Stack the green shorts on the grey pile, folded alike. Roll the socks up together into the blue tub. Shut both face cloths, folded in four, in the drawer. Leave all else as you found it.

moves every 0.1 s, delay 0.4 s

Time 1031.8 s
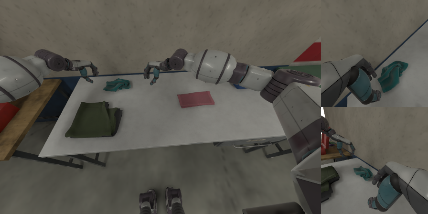C555 R480625392458590486445487582045t521525653i530590655m506590654e616575319 L381629401502599511481511403044t521475653i530410654m506409654e339563262 E494554

L489527509502518499500t500497500m500501500
L489530509502518499500t500491498i500505499m500503499
L489529510502518500500t500501500i500501500m500501500
L490527509502517500500
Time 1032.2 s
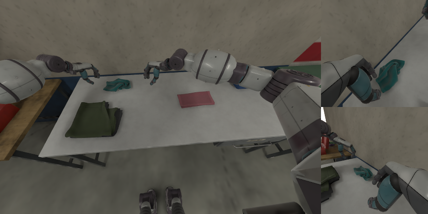C555 R480625392458590486445487582045t521525653i530590655m506590654e616575319 L379634403504599511469512406040t521471653i530411654m506411654e340566264 E494554

L492522508501515500500
L494518506501512500500
L496514504501509500500
L497508502
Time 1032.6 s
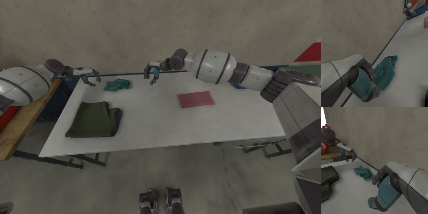C555 R480625392458590486445487582045t521525653i530590655m506590654e616575319 L374647407509599512443515419028t522464652i530416654m506414654e347576271 E494554

Lt500501500
L500499500
hold
hold
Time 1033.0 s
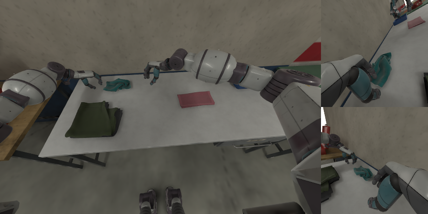C555 R480625392458590486445487582045t521525653i530590655m506590654e616575319 L371656410513598512429518431035t522469653i530414654m506414654e355583280 E494554

hold
L500499501
hold
hold
